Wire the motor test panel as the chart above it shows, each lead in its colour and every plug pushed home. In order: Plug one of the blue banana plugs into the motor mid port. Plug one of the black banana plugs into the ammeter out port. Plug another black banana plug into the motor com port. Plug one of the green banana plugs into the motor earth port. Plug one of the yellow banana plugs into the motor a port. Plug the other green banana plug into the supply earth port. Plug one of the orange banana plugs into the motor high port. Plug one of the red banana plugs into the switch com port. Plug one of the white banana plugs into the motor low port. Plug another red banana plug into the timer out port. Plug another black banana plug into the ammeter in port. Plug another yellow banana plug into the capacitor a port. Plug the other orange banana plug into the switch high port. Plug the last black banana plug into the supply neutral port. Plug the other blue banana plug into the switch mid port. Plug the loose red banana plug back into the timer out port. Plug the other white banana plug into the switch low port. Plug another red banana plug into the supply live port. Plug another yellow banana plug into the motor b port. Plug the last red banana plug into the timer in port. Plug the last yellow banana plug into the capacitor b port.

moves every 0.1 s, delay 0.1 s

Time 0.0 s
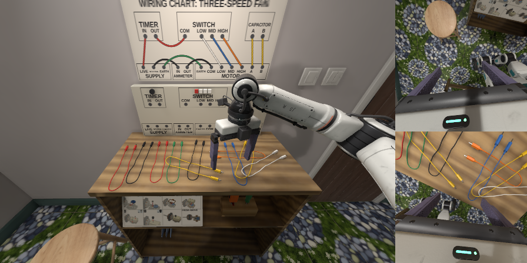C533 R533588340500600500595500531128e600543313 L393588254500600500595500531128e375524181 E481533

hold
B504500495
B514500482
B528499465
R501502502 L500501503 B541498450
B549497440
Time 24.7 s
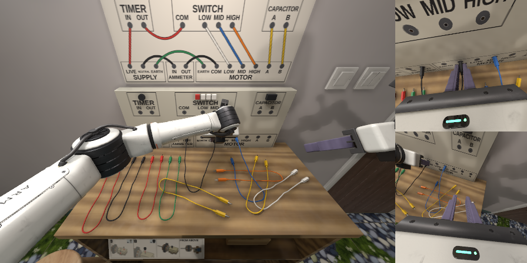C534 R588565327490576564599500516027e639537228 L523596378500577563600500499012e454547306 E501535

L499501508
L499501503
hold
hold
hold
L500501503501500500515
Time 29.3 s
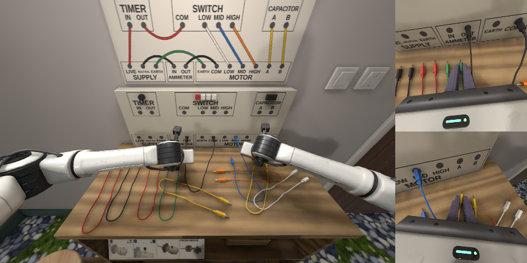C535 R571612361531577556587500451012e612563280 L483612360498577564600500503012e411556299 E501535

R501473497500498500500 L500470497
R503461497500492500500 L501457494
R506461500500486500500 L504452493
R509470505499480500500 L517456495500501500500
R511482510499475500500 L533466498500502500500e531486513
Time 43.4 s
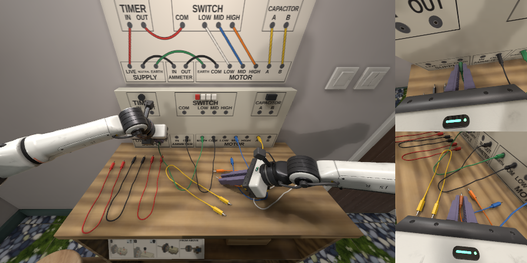C534 R526612334439568540554500584012e625536269 L459596377500577564600500499012e397548292 E501535

L500501513
L499501513
L499501508
L499500502
hold
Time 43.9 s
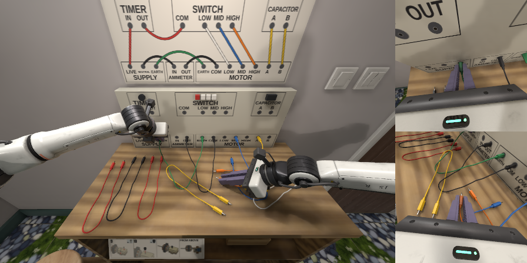C534 R526612334439568539554500584012e625536269 L459596379500577564600500499012e398548293 E501535

L500500502
hold
hold
R502486499500502500500
R506469497500505500500e507489487
R514460499501511500500e512487479
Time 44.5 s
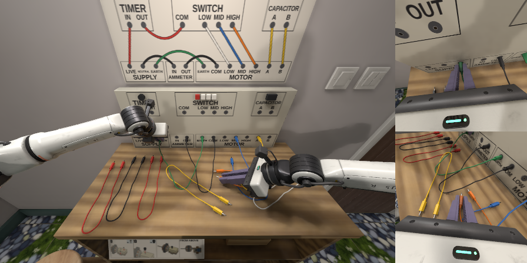C535 R528605333440568542557500582012e627533266 L459596379500577564600500499012e397548293 E501535

R522462504500517500500
R529471510500523500500
R534481515500528500500
R537486517500530500500
R538488517500530500500
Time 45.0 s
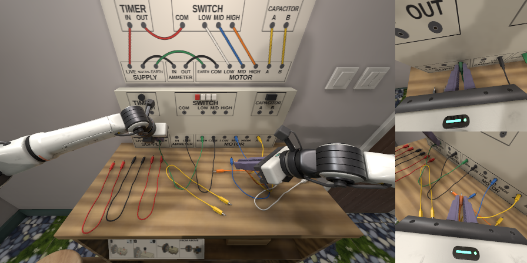C534 R542591337461568562584500554012e632532258 L459596379500577564600500499012e397548293 E501535

R538488519500530500500
R537491524500529500500
R531498538500524500500e486493524
R523506551500517500500e480494531
R513512555500510500500
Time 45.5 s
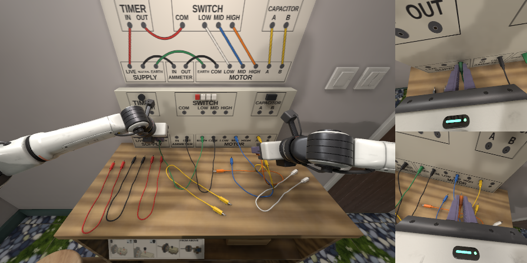C534 R562588355498568573600500503012e627530267 L459596379500577564600500499012e398548293 E501535

R505517550501505500500
R501518540
R500516528
R500510515500499500500
hold
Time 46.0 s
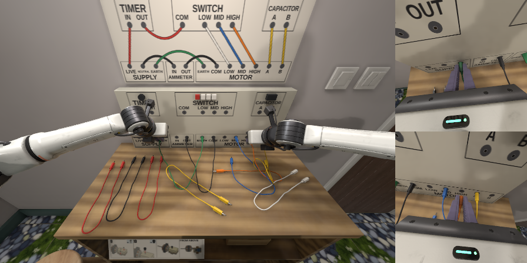C535 R564596374501568574600500499012e619533277 L459596379500577564600500499012e397548293 E501535

hold
hold
hold
hold
hold
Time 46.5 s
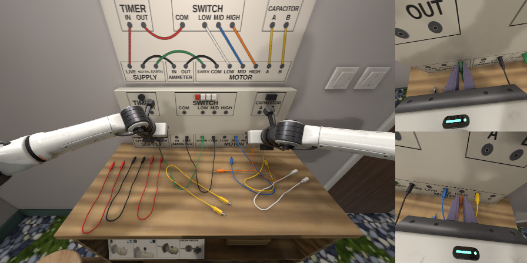C534 R564596374501568574600500499012e619533277 L459596379500577564600500499012e398548293 E501535

hold
hold
hold
R499501502
R499502505
